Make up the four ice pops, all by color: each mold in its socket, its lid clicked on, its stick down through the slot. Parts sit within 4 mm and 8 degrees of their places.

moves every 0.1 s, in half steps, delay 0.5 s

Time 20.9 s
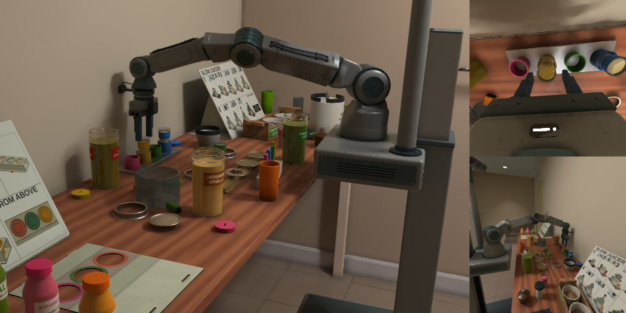C517 R431627705500600500536500593068e512548678

R613502512
R611506511
R610508512
R596514511
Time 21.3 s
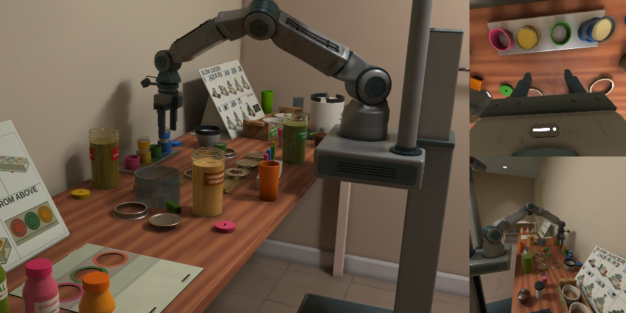C517 R452623707499600500537500593068e522526670

R573520509
R545518507
R520508502
hold
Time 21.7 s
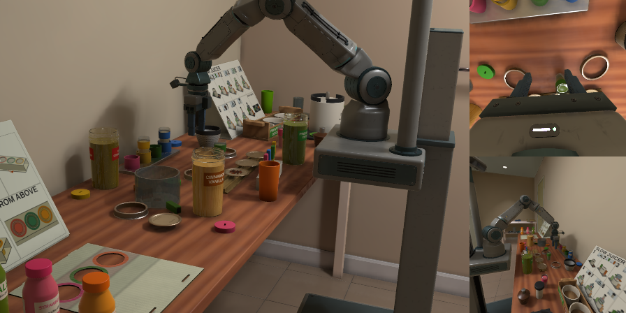C517 R473624709499600500536500593068e533512668

R500500500
hold
hold
R500524503
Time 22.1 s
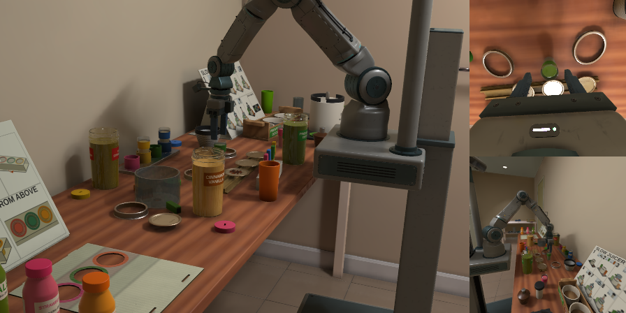C517 R492627711499600500537500593068e538505671

R501546504e473528505
R501550504
R501538502
R500520500
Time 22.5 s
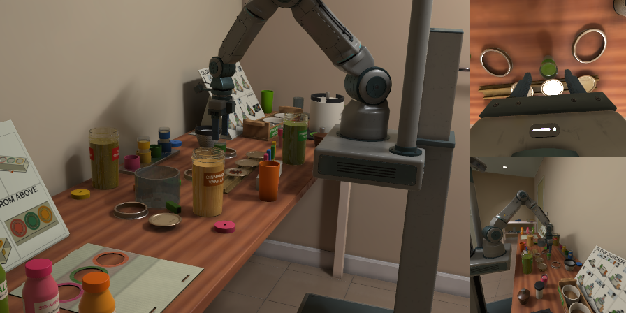C517 R493628711500600500537500593068e538505671

hold
R500500500
hold
R500500500500500500470
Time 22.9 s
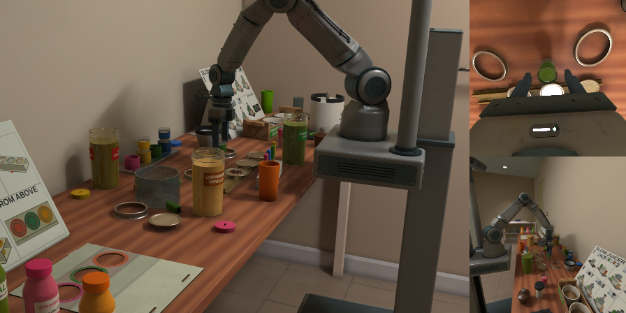C517 R493635712500600500537500593068e534510672

hold
hold
hold
R500496500
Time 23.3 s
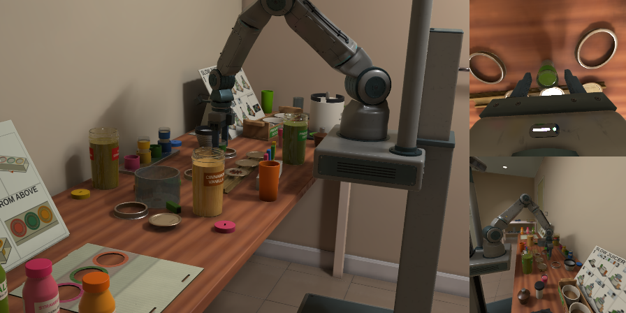C517 R493638712500600500537500593068e533511672

R497474500500500500496
R488448502
R462438508
R434442514
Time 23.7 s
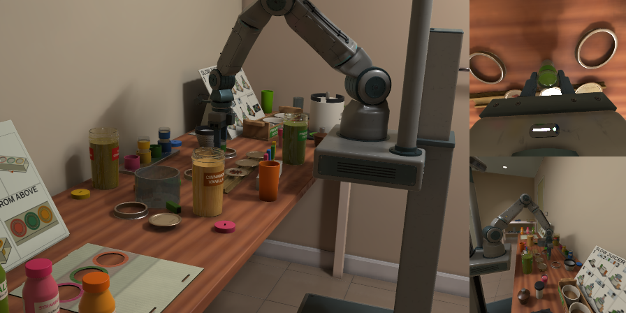C517 R493638712500600500537500593041e533511672

R414456516
R406468516
R403480519e455550509
R401486519
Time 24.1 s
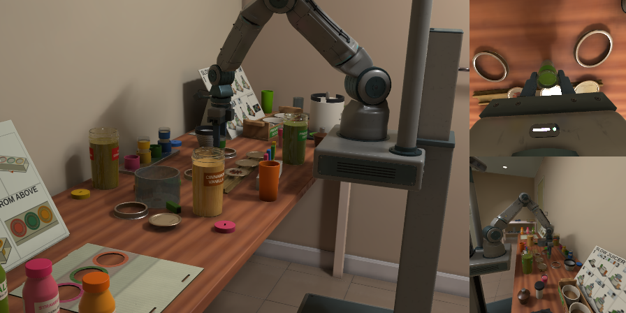C517 R492634712500600500537500593042e535509671

R399492517
R401494519
R402496520
R405500518
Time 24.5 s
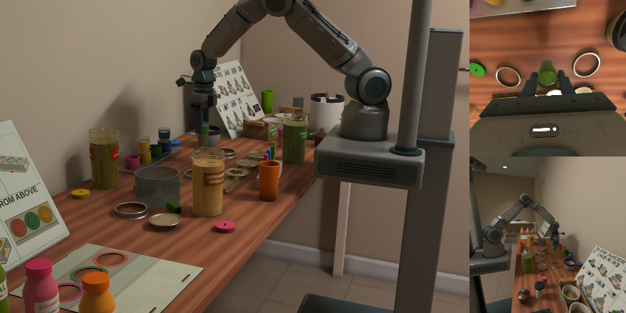C517 R475622715500600500536500593042e532512672

R422508513
R445514510
R473512505
R491506502
